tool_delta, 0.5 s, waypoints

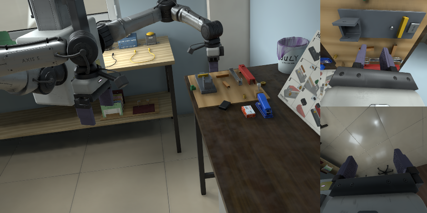R -215 395 782, 0 100 0, -33 0 -95, 94. L 177 572 1442, 0 100 0, 10 0 99, 36. Base. Camera 669, -6 46 89, 99 12 0

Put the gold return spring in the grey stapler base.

R500500500500500500500 L387355513500500540502
